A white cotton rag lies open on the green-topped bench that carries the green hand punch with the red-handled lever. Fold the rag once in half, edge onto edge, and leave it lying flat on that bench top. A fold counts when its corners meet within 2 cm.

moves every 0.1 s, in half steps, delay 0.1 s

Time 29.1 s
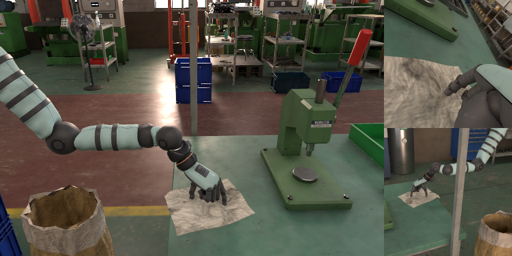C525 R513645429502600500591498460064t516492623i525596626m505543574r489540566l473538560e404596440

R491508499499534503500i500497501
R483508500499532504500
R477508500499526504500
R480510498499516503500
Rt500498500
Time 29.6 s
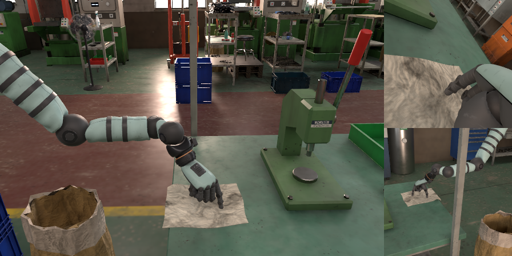C525 R510645429502600500578498437064t516492623i525598626m505543574r489540566l473538560e410592446

Rt500497500
hold
hold
Rt500502500
Rt500503500
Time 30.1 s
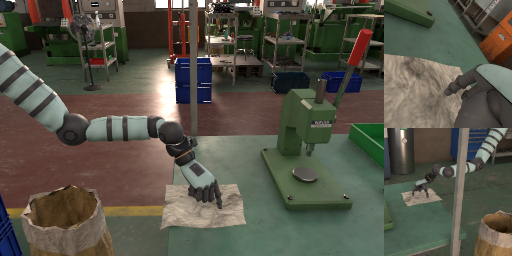C525 R510645429502600499577498436067t516489623i525597627m505543574r489540566l473538560e410592447

hold
Ri500497500
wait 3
Ri500496501
Ri500495501
Ri500494501
hold
Ri499493502
hold
hold
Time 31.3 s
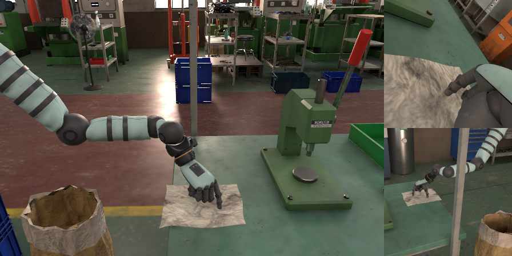C525 R510645429502600499577498436064t516491623i525596627m505543574r489540566l473538560e410592447

hold
Ri500496500
hold
Ri500497500
hold
hold
hold
Ri499496501
Ri499495501
Rt499501500
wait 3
Rt500501501
hold
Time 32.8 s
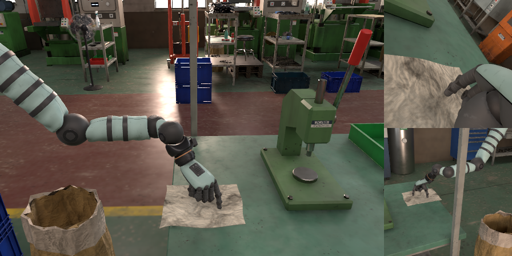C525 R510645428502600499577498436063t515492623i525596627m505543574r489540566l473538560e410592447

hold
Rt501500500
hold
hold
hold
hold
hold
hold
hold
hold
hold
hold
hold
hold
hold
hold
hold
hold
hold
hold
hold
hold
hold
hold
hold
Rt501500500
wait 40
R490482501500500500500t500503502i499495502
R485458501500498494500t500510502i500497500
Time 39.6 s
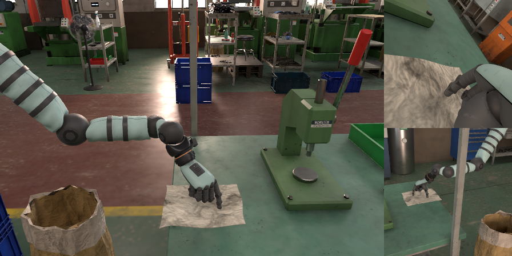C525 R510645428502600499577498436063t516492623i525595627m505543574r489540566l473538560e410592447

R479452501498496482500t499512501i500498499
R465462497496494472500t499510500i500499498
R448476491497492467500t499507499
R438482481496490465500t500508499i500498498
R431484471494490466500t500509499i499494499
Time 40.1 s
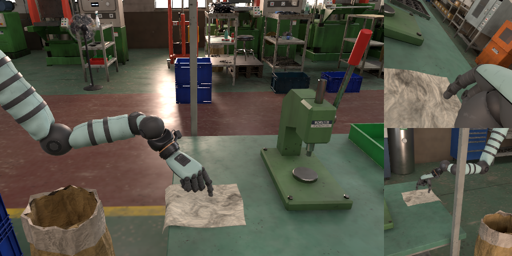C525 R502635428521598498578482440047t515505625i524591626m505543574r489540566l473538560e393601444

R427488466496492465500t500510500i499491500
R430492470496492465500t500504500i499490500
R437498478496492463500t500502500i499489500
R451504488496490463500t500501500i500495500
R463512496496490465500i500495500
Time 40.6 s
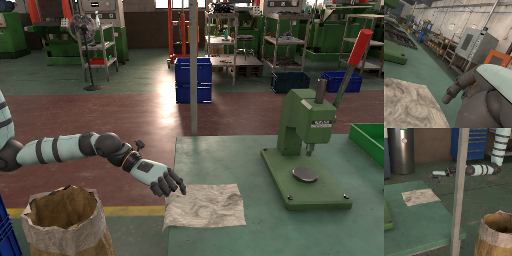C525 R485632420551586496572455447031t515515624i523578626m505543574r489540566l473538560e358609437

R468522501498490465500t500502500i500498500
R471532502498490465500t500499500i500499500
R473548501496492465500t501514498i499486497m500500499r500500498l500500499
R479560501496492470500t500501500i500499500m500500501r500500499l500499500
R489562500498496482500t500504500i500498500m500500501l500499500
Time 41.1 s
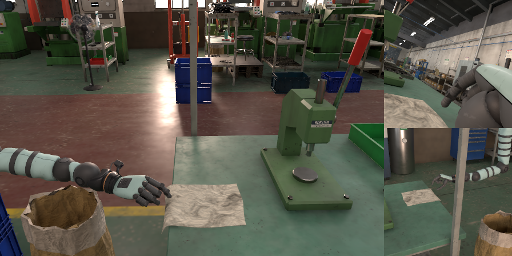C525 R477638420576565498558432455024t515519624i523571625m505544574r489540566l473538559e342607437

R502554499t500496501i501507501r500500501l500500501
R507532502t500498500
hold
R497502499500500500500
hold
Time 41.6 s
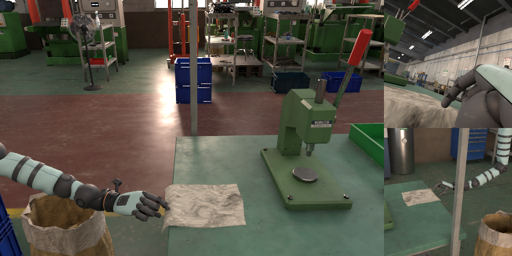C525 R476649420581559499553427457024t515520624i523573625m505543575r489540566l473537560e345608438

hold
R502472499499498509500t500498500i500502500
R504442501498496520500
R504426501499494526500t500495500i501505500
R504426501498492530500t500498500i500502500
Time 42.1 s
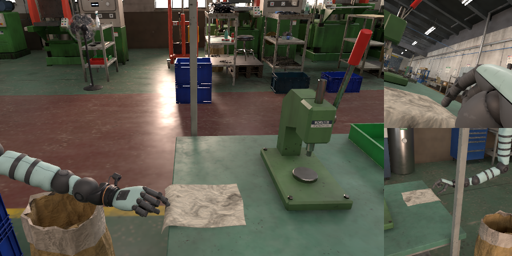C525 R476643420577564500558430458026t515518624i523575625m505543575r489540566l473537560e342608438

R504444501496492531500t500496500i501504500
R509470501497494533500t500493500i501506500
R521488505497494533500t500490500i501509500
R533496510497492533500t500489500i501511500
R545498514495492534500t500489500i501511500
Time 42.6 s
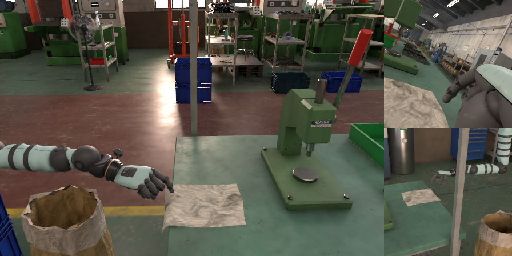C525 R478632420554584502579450464039t515510624i524583625m505544575r489540566l473537560e346608438

R553500517495494534500t500489500i501511500
R560500521497494533500t500489500i501511500
R563500522497494535500t500489499i501510499
R567500523497494535500t500492499i501507499
R571504526497492533500
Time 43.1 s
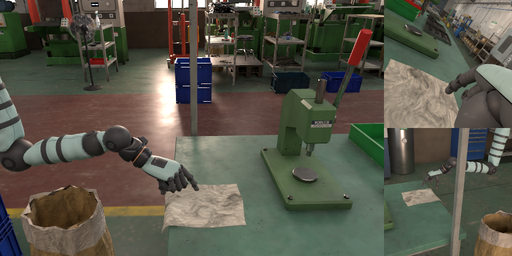C525 R492632425525597502593476471066t515492624i526601625m505544575r489540566l473537560e373607436

R568514525495492529500
R558526520496496525500
R534540511499498515500
R508548504
R496534499
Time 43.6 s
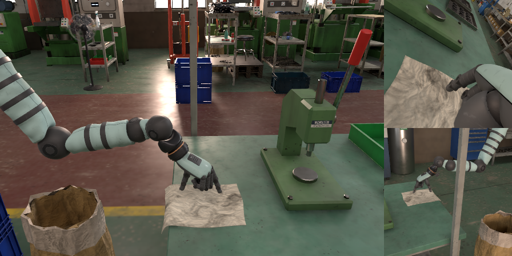C525 R507638431501600500597499477072t515488623i526605625m505544575r489540566l473537560e399599439

R498512501
hold
hold
hold
hold
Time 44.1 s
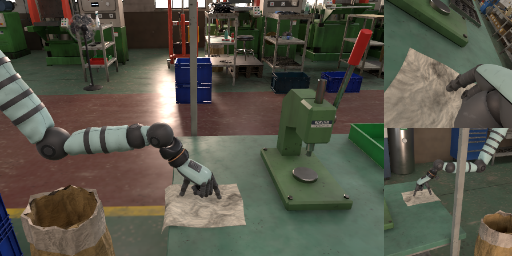C525 R507642431501600500597500477072t515488623i526605625m505544575r489540566l473537560e398599438

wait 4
R500502500
R500506500
R500510500
R499510498
R499510498
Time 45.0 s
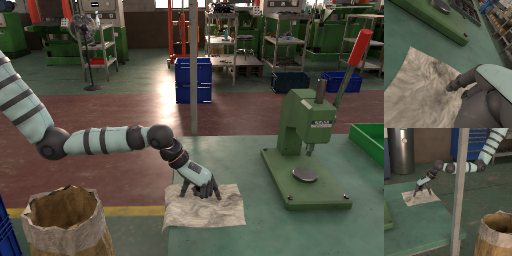C525 R507644431501600500597499477072t515488623i526605625m505544575r489540566l473537560e398599438

R500510500
R500510500
R500510500
R500512500
R498500501
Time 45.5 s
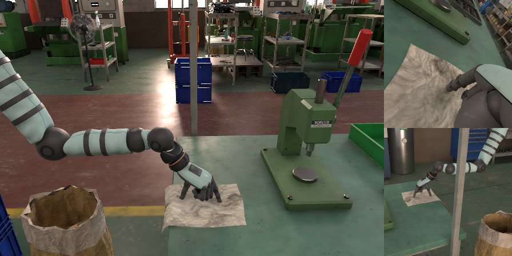C525 R507645431501600500597499477074t515486622i526605625m505544575r489540566l473537560e397599438

Rt501503501
hold
Rt500501500
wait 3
Ri500499500
hold
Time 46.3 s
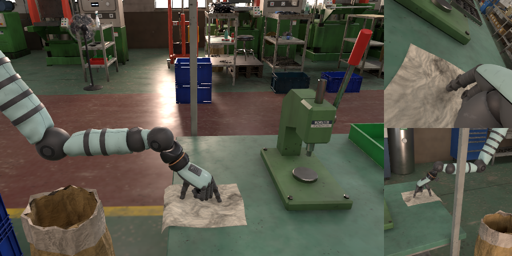C525 R507645431501600500597499477072t515488623i526605624m505544575r489540566l473537560e398599438

hold
hold
R500504500t501501500
R502506499
R515508499
R528508501500498500500t500502500
